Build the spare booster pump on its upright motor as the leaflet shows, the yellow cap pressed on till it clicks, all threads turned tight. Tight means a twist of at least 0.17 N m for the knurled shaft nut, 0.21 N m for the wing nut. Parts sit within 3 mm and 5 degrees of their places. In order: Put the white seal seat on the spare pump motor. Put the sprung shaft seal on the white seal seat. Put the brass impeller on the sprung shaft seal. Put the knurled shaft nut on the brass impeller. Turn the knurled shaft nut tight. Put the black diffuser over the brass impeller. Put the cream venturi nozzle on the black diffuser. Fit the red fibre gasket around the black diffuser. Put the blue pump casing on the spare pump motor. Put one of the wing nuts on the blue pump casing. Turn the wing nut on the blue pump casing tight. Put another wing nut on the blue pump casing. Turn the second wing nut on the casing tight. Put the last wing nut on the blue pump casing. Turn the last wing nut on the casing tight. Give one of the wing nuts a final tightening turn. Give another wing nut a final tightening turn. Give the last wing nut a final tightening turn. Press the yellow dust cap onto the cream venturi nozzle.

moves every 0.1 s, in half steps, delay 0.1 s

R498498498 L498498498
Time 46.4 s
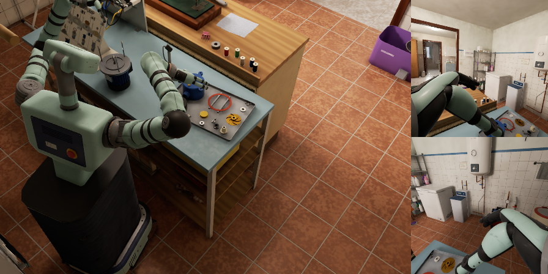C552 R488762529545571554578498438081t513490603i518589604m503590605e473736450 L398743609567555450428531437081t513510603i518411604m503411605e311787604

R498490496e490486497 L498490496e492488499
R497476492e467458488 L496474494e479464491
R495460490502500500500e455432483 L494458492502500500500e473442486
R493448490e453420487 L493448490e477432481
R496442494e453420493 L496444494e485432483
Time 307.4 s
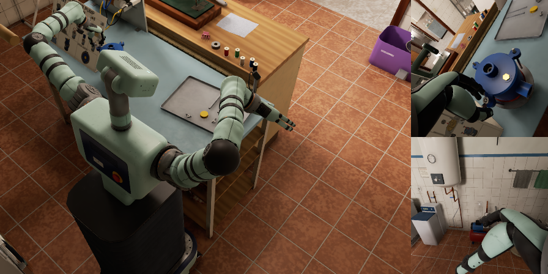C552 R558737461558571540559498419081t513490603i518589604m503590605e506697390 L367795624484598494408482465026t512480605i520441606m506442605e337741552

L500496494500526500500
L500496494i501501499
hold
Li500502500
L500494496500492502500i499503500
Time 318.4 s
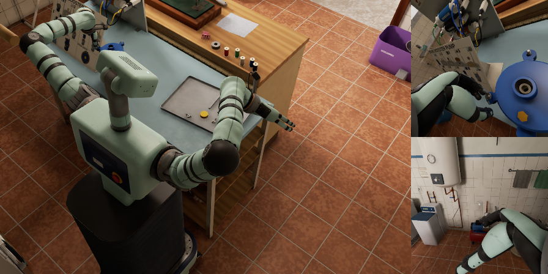C552 R558737460558571540559498419081t513490603i518589604m503590605e506697390 L366796623501598481506481402025t512480605i519442605m506442605e333732544

L510494499502616500500
L508494497502616500500
L506496494500618500500
L503496490500618500500
L501492492500588498500i500501499
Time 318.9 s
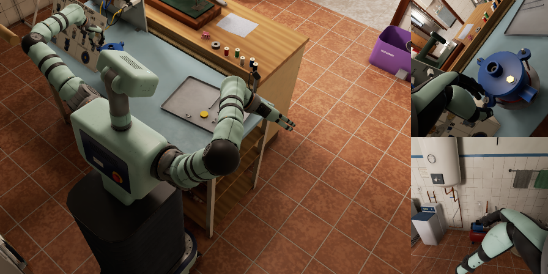C552 R558737461558571540559498419081t513490603i518589604m503590605e506697390 L367795624484598491414482452025t512480605i520442606m506442605e335740550

L500484496500498500500
L500478498500418502500
L498478496500388500500
L496484498502382500500i500499500
L494492498502382500500
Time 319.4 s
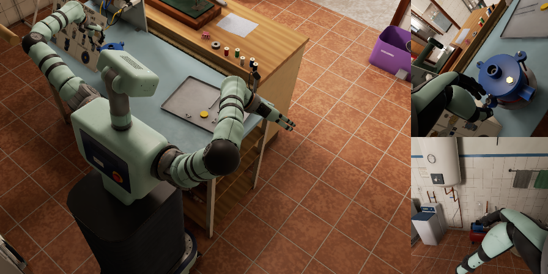C552 R558737460558571540559498419081t513490603i518589604m503590605e506697390 L367792624488598486439482423025t512480605i520443605m506442605e333733545

L494496498502384500500
L496498494500384500500
L495496490502384500500
L497494486502384502500
L501496484500382502500
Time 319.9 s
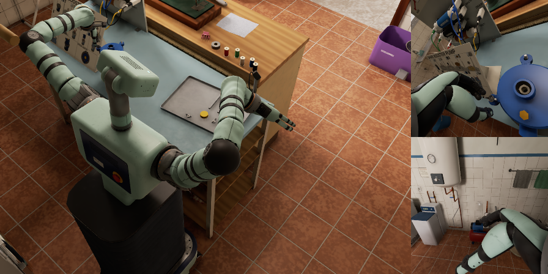C552 R558737461558571540559498419081t513490603i518589604m503590605e506697390 L366792623508598483542481411025t512480605i520442605m506442605e334734546

L507500484500382502500e527556548
L511506487500398504500
L508514494500444504500
L500518498500498502500
L494508500500556500500
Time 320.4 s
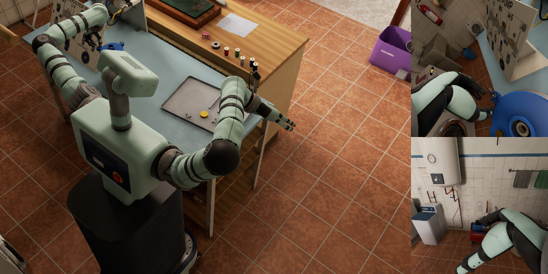C552 R558737461558571540559498419081t513490603i518589604m503590605e506697390 L368795621517598494593482468025t512480605i520442605m506442605e338744554

L490498505500600500500
L493494508502616500500
L499494512502618498500
L505496512500618498500
L509496509502618500500
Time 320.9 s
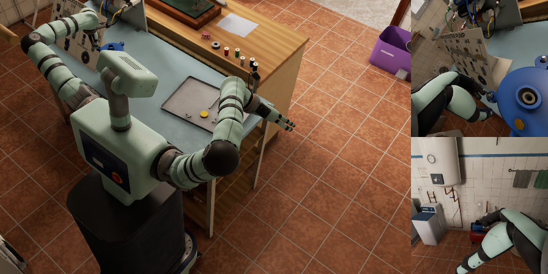C552 R558737460558571541559498419081t513490603i518589604m503590605e506697390 L366796623505598482528481406025t512480605i520442605m506442605e333733545

L508494505502616500500
L508494501502616498500
L508496496500618498500
L505496492500618500500i501501501
L501496490502618500500
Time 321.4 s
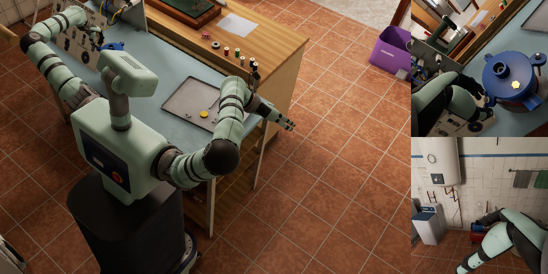C552 R558737461558571540559498419081t513490603i518589604m503590605e506697390 L367796624487598488427482434026t512480605i520441605m506442605e334738548

L501492492502588498500
L502484496500498500500
L500476498498418502500i500502499
L498478498500388500500i500500499
L494486498502382500500
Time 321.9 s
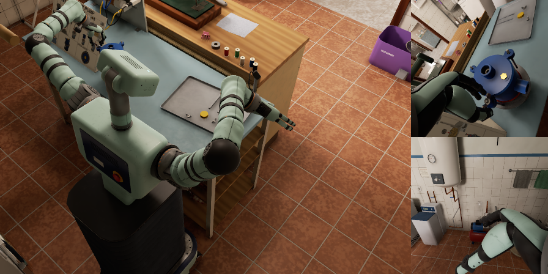C552 R558737461558571540559498419081t513490603i518589604m503590605e506697390 L367793624486598488423482439025t512480605i520443606m506442605e333735546

L494492498502382500500
L496496498500384500500
L496496494500384500500
L495496490502384502500
L497496486502382502500
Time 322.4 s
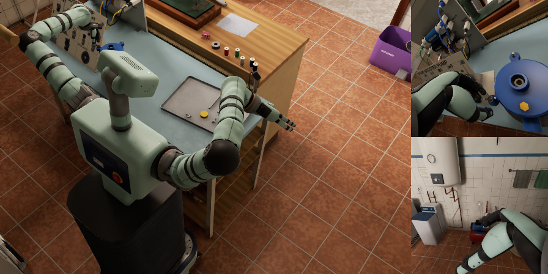C552 R558737461558571540559498419081t513490603i518589604m503590605e506697390 L366792623504598481521481404025t512480605i520442605m506442605e334732545

L501496484502382502500
L507500484500384502500e525558547
L509506487500400502500
L508512494500444504500
L502516496500494504500
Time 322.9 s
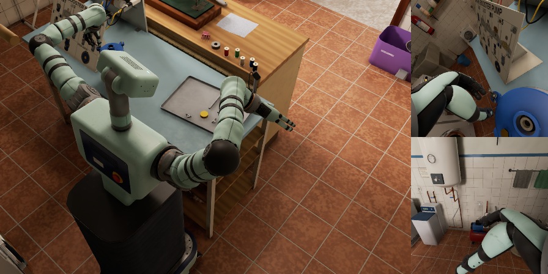C552 R558737461558571540559498419081t513490603i518589604m503590605e506697390 L368793621517598494593482467025t512480605i520442605m506442605e339744554

L496508500500546502500
L490500505500582500500
L490496507500594500500
L497494508500596500500
L503496510500596498500
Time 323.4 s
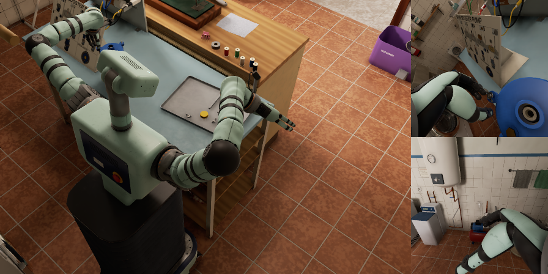C552 R558737460558571541559498419081t513490603i518589604m503590605e506697390 L366796622510598485560482422025t512480605i520442605m506442605e334736547

L505496510502594498500
L506494508502596498500
L508494503500596498500
L508494501502594500500
L506494498502582500500
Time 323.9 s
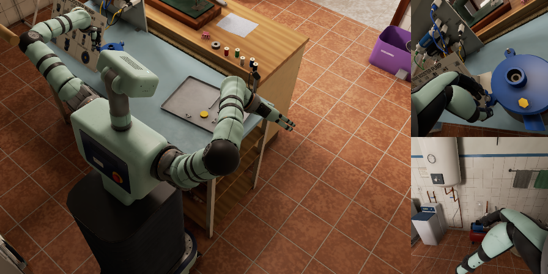C552 R558737461558571540559498419081t513490603i518589604m503590605e506697390 L367796624495598482474482405025t512480605i520442605m506442605e333732544

L504496496502548500500
L504496496
L504494496500502500500
L502496494
hold
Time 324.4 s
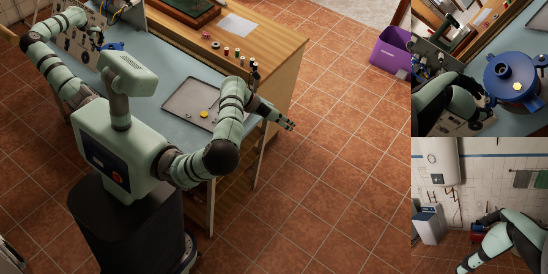C552 R558737461558571540559498419081t513490603i518589604m503590605e506697390 L367796625491599486447483417025t512480605i520442605m506442605e333733545

hold
L502470494t500496499m500503500
L507444492504500502500t501494499i500502500m500501500
L529436478516500501500t501491498i499504499m499503499
L552442463526500500500t501491498i499505499m499503499
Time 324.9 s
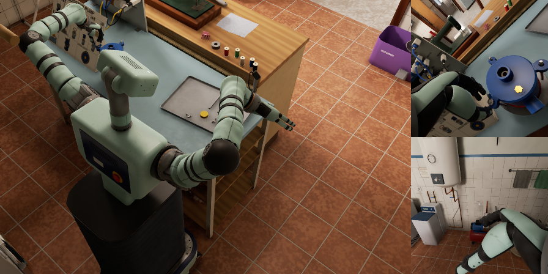C552 R558737461558571540559498419081t513490603i518589604m503590605e506697390 L369788624491599489447486416020t513476604i520443605m506444605e333728541

L569464452530500500500t500502501i500501501m500501501
L581488447532500498500t500502501i500500501m500499501e506452464
L585506445530502494500t499505501
L587516444525504490500
L587524444519504487500
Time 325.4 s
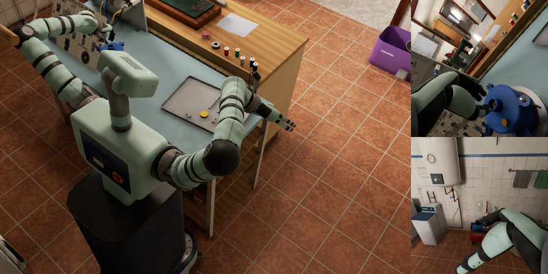C552 R558737460558571540559498419081t513490603i518589604m503590605e506696391 L390784612492598517447511416017t513475604i520445606m505445605e335716533

L585528447517504487500
L583530451513504487500
L581532451511504485500
L581534451507502486500
L581536453503502486500
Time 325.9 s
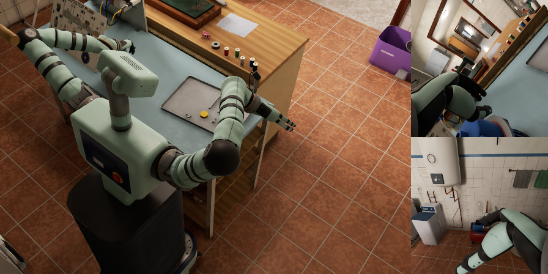C552 R558737461558571540559498419081t513490603i518589604m503590605e506696390 L414793598504595531447528420019t513476604i520445606m505445605e334733546

L579538453499504488500
L579540453495504490500e536610558
L577542453493502490500
L577544453492502493500
L577546455488504497500
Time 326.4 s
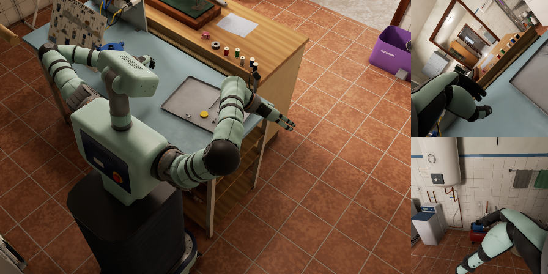C552 R558737461558571540559498419081t513490603i518589604m503590605e506697390 L436805586515595527448531420019t513476604i520445606m505445605e345765561

L577546455486504501500
L575548457486502503500
L575550457486500505500
L573554457484500507500
L570558460485502511500
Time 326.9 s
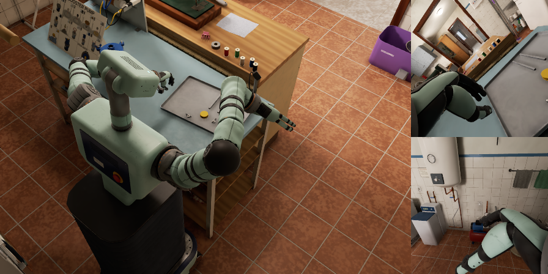C552 R558737461558571540559498419081t513490603i518589604m503590605e506697390 L458820574512598514446518418019t513476604i520445606m505445605e370786566

L566560462485502513500e586538497
L560562468485500513500
L539556478489500511500
L519544489494500506500
L506524496498500502500
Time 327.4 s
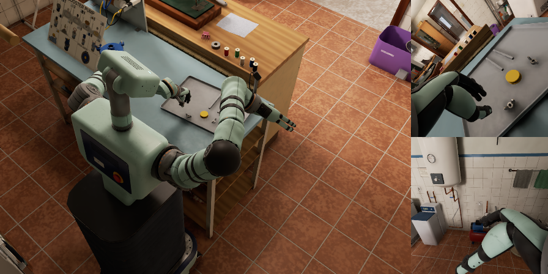C552 R559737460558571540559498419081t513490603i518589604m503590605e506697390 L473837566501600501445501417019t513476604i520445606m505445605e387796563

hold
L496498498500500500500
hold
hold
hold
L498496500
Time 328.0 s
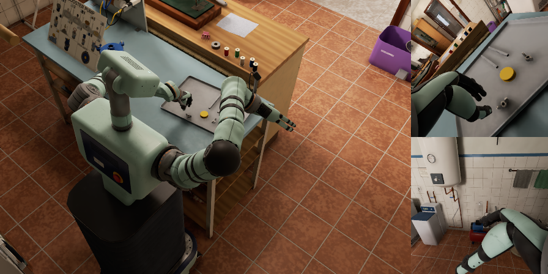C552 R558737460558571540559498419081t513490603i518589604m503590605e506697390 L474839565500600500445500417019t513476604i520445606m505445605e388796563

hold
L496496502
hold
hold
hold
L509518491500498500500
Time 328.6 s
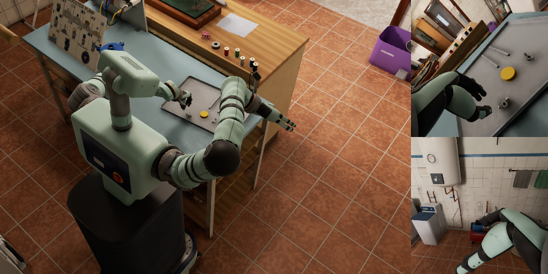C552 R558737460558571541559498419081t513490603i518589604m503590605e506697390 L473839566500600500445500417019t513476604i520445606m505445605e387796563

L519538483500496500500
L515542487500496500500
L508540494
L502536496
L498530498
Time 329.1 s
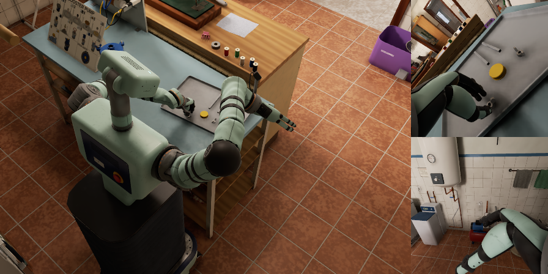C552 R558737460558571541559498419081t513490603i518589604m503590605e506697390 L477851563499600500447500415019t513476604i520445606m505445605e391802559

L498516500
L498502498
Li501500500
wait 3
Lt500498500i500503500m500503500
Lt500496500i500505500m500505500
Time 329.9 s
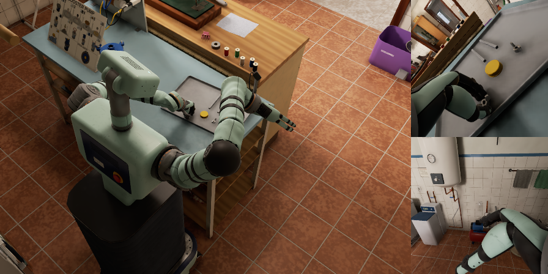C552 R558737460558571541559498419081t513490603i518589604m503590605e506697390 L477853563500600500447500415018t513476604i520445605m505445605e391803559

Li500506500
L498498498t500496500i500506500m500505500
Lt500496500i500506500m500505500
Lt500498500i500507499m500505500
Li499503499m500501499
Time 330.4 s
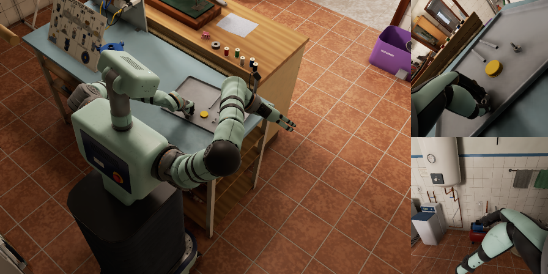C552 R558737460558571541559498419081t513490603i518589604m503590605e506697390 L477853563500600500447500415008t513473605i521452606m505452606e391803559

Lt501493498i499503498m500502498
Lt501489496i498503498m500503497
Lm500503498
Li499505499m500505499
Lt501491498
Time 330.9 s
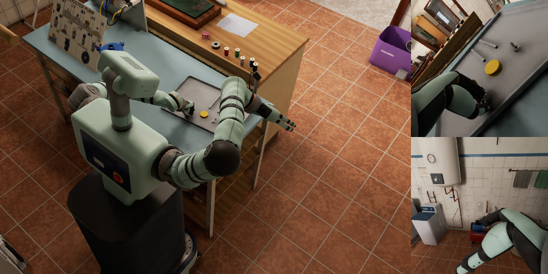C552 R558737460558571541559498419081t513490603i518589604m503590605e506697390 L477853563500600500447500415006t513471604i520453605m505451605e391803559

Lt500495499i499504499m500504499
L498494500t500493498m500505498
L496478502502498498500i499503499m500504498e499488508
L490460507504494494500t500493498
L473448518507488490500
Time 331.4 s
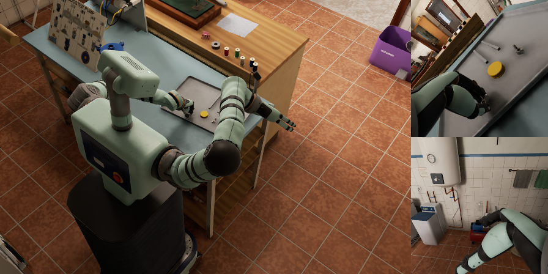C552 R559737460558571541559498419081t513490603i518589604m503590605e506697390 L476848564502600502449502414007t513471604i520453606m506451605e390801560

L458440531511480485500
L446440539513474483500t501492497
L443442544513472483500t501491497i499504498m499505498
L441444546513472485500t501490497i499505498e450482505
L439444548513470485500e452480505
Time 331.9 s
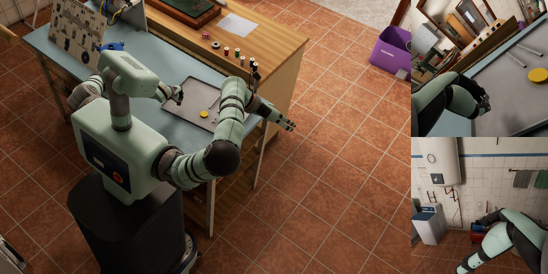C552 R558737460558571541559498419081t513490603i518589604m503590605e506697390 L463833575515598515471519406006t513471604i520453605m505451605e375797562

L437444552511468487500i499504499e454482501
L435444554511466489500e458482499
L433444554509466491500e462480500
L433444554507466492500e464480500
L433444556506466494500e468478500
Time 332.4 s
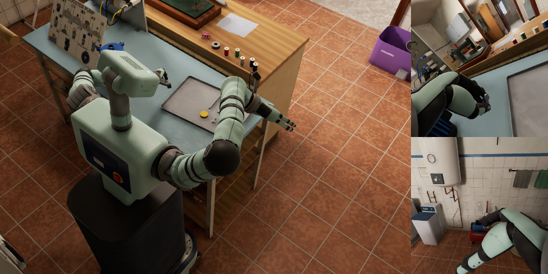C552 R558737460558571541559498419081t513490603i518589604m503590605e506697390 L445818590519594529503528404006t513471604i520453606m505451605e363792562

L433444556504464496500e472474502
L431446556500464496500t500492497i499505498
L432446558498464496500
L432448560494464498500
L432450560492466501500
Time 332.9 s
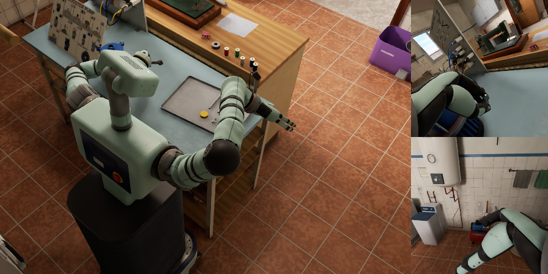C552 R558737460558571541559498419081t513490603i518589604m503590605e506696390 L426803607512594532536526410006t513471604i520454605m505451605e356784562

L436452558490466501500e493462510
L437454556486466501500
L437458554484468501500
L439462552484470501500
L443466550482470501500
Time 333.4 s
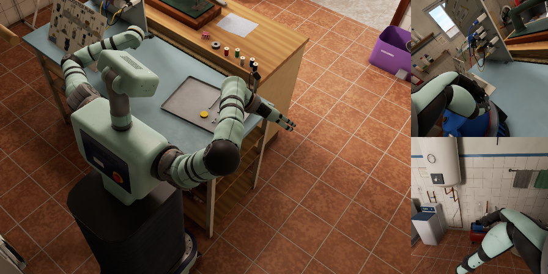C552 R558737461558571541559498419081t513490603i518589604m503590605e506697390 L408793622504598521562514423006t513471604i520454605m505451605e355773565

L445472548480472501500e511452513
L449482543480474501500e513446513
L454492539480476501500t499491498i499503499m500506497e521464513
L468510528484484501500
L483526513490492501500
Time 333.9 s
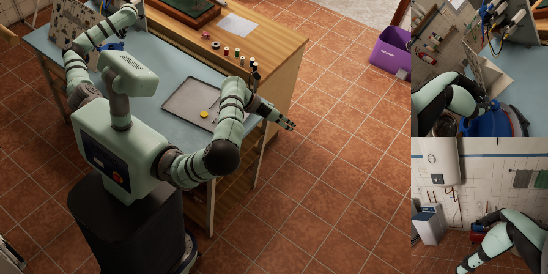C552 R558737461558571540559498419081t513490603i518589604m503590605e506697390 L395791633500600501578501437006t512471604i520454605m505451605e360764568

L494518502
L500504498t499492498i500502500m500505498
Lt499494498i500501500m500504498
hold
hold
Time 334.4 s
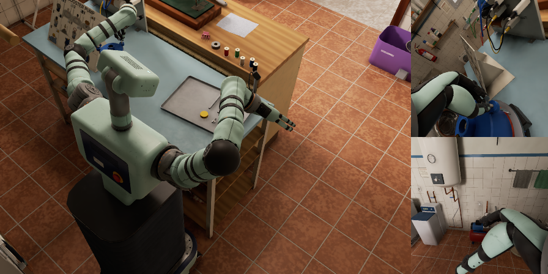C552 R558737460558571540559498419081t513490603i518589604m503590605e506697390 L394793634500600500579500438006t512471604i520453606m505451605e360765568

hold
hold
L502498496
hold
L500496496500498500500
hold
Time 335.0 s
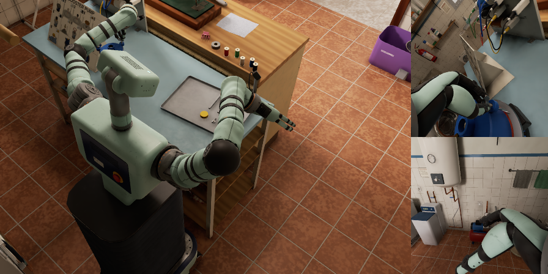C552 R558737461558571540559498419081t513490603i518589604m503590605e506697390 L395794634500600500579500438006t512471604i520453606m505451605e360765568

hold
hold
L500498498
L500500498
L500502496
L500502496
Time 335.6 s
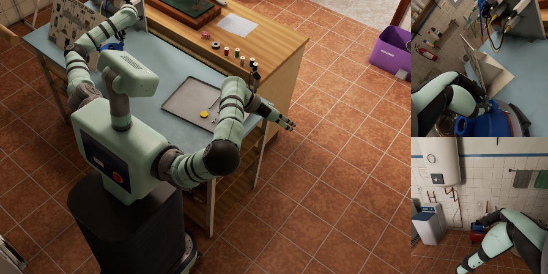C552 R558737461558571540559498419081t513490603i518589604m503590605e506697390 L395794634500600500579500439006t512471604i520453606m505451605e360766568

L500502498
L500502498
L500502496
L500502496t501494498
L498502498
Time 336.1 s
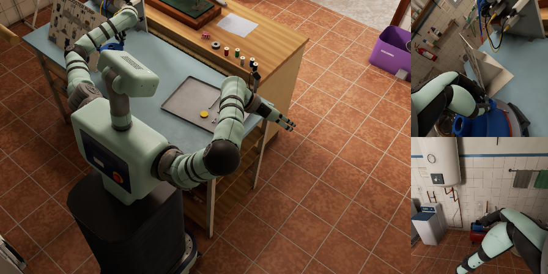C552 R558737461558571540559498419081t513490603i518589604m503590605e506697390 L395796634500600500579500439006t512471604i520453606m505451605e360766568

L498502498
L500500496
L500500496
L500500498
hold
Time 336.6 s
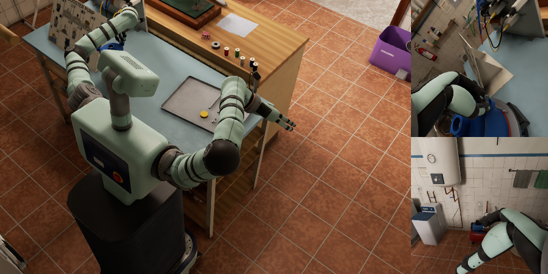C552 R558737461558571540559498419081t513490603i518589604m503590605e506697390 L395797634500600500579500439007t513471604i520453606m505452605e360767568

L498498496t499492498i499503499
Lt499494498
Lt499493498
Lt499492498m500505498
L500498496500502500500t499491497i499504499
L500498496500534500500
L498500496500576500500
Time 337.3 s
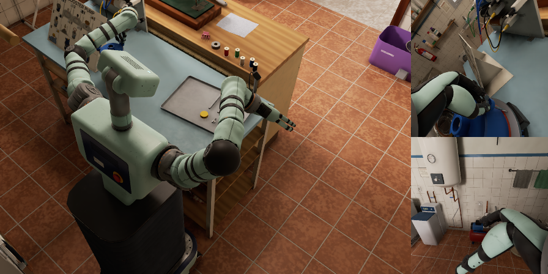C552 R558737461558571540559498419081t513490603i518589604m503590605e506697390 L395797634500600500572500431006t513471604i520452606m505452605e358767567

L498500496500600500500i499505498
L500498498500608500500
L502498498500608500500
L502498498500608498500e458512471
L502498498500608498500
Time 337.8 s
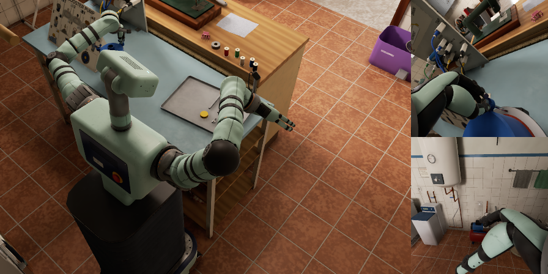C552 R558737461558571541559498419081t513490603i518589604m503590605e506697390 L395797634499600499481499402006t512471604i520452606m505452605e342769558

L502498498502608498500
L502498496502608498500e527536510
L502498496500606498500t500492498m500503499
L502496496500574498500t500496499i500502499m500501499
L504496496502532500500t500501500i500499500m500499500
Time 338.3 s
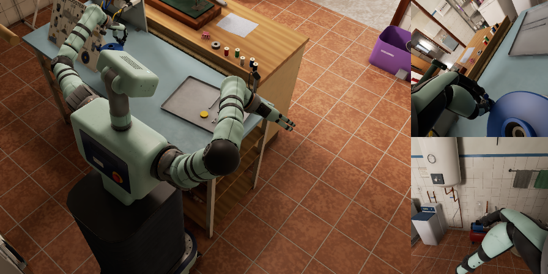C552 R558737461558571540559498419081t513490603i518589604m503590605e506697390 L395797634501600500410500456006t512472604i520452606m505453604e348775561

L502496496
Lt500501499i500498500m500498500
Lt500501500i500497500m500497500
Lt500503500i500496500m500496500
Lt500507501i500491500m500492501
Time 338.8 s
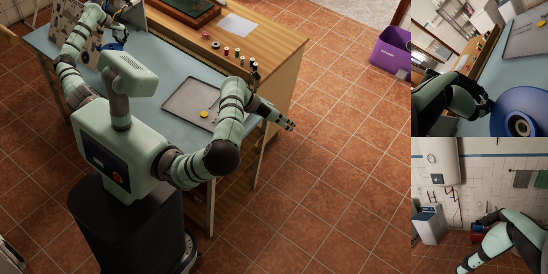C552 R558737461558571540559498419081t513490603i518589604m503590605e506697390 L395797634500600500409500459013t512474604i520449606m505449604e349775561

Lt500506500
Lt500503500
Li500499500
Lm501499500
hold
L500488498495500512500
L498474498486498529500
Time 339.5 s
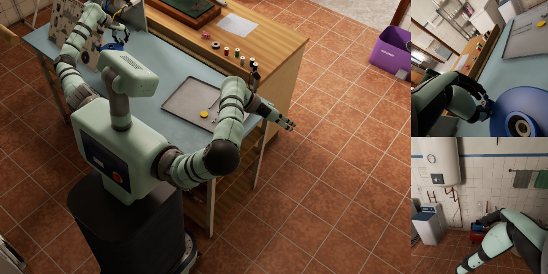C552 R558737461558571540559498419081t513490603i518589604m503590605e506697390 L395797634499600499409499459025t512479604i520442606m506442605e350773562

L498468498486470527500
L498474500495430512500
L494482498500408502500
L492486497500404500500
L494490496500404500500
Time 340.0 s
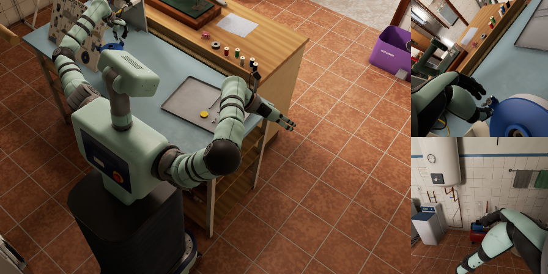C552 R558737461558571540559498419081t513490603i518589604m503590605e506697390 L394792634489598485444482419025t512479604i520442606m506442605e347763562

L496494496502402498500
L496496494502402498500e506482506
L495496490500404500500
L497496486500404500500
L499496486500402500500
